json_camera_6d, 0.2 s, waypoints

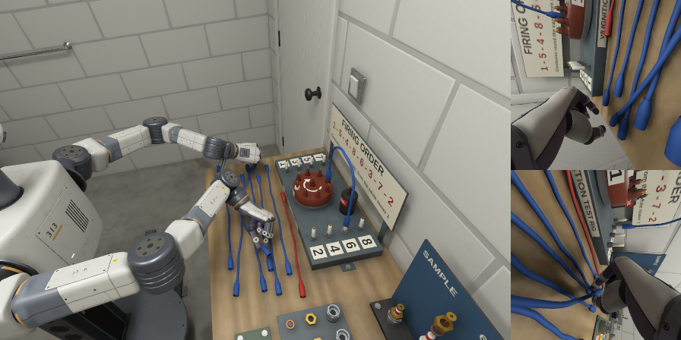R 27 228 825, 8 100 -2, 99 -8 -7, 0, tips 3 32 123, 17 49 125, 6 45 62, -10 43 55, -22 42 51. L -3 -41 1108, 21 8 97, -97 -6 22, 13, tips 15 -27 125, 15 -67 126, 6 -43 74, -10 -41 66, -21 -39 59. Base. Camera 1580, -10 -74 -67
{"right": {"position": [0.027, 0.228, 0.825], "rotation": [0.067, 0.015, 0.998, 0.995, -0.077, -0.065], "gripper": 0.000, "thumb": [0.003, 0.032, 0.123], "index": [0.017, 0.049, 0.125], "middle": [0.006, 0.045, 0.062], "ring": [-0.010, 0.043, 0.055], "little": [-0.022, 0.042, 0.051]}, "left": {"position": [-0.003, -0.041, 1.108], "rotation": [-0.077, 0.995, -0.064, -0.974, -0.061, 0.216], "gripper": 0.013, "thumb": [0.015, -0.027, 0.125], "index": [0.015, -0.067, 0.126], "middle": [0.006, -0.043, 0.074], "ring": [-0.010, -0.041, 0.066], "little": [-0.021, -0.039, 0.059]}, "base": [0.000, 0.000, 0.000]}

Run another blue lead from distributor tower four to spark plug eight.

{"right": {"position": [0.027, 0.228, 0.825], "rotation": [0.067, 0.015, 0.998, 0.995, -0.077, -0.066], "gripper": 0.000, "thumb": [0.011, 0.047, 0.119], "index": [0.020, 0.035, 0.119], "middle": [0.006, 0.045, 0.062], "ring": [-0.010, 0.043, 0.055], "little": [-0.022, 0.042, 0.051]}, "left": {"position": [-0.003, -0.041, 1.108], "rotation": [-0.076, 0.995, -0.064, -0.975, -0.060, 0.215], "gripper": 0.013, "thumb": [0.015, -0.027, 0.125], "index": [0.015, -0.066, 0.126], "middle": [0.006, -0.044, 0.075], "ring": [-0.010, -0.041, 0.065], "little": [-0.021, -0.039, 0.059]}, "base": [0.000, 0.000, 0.000]}
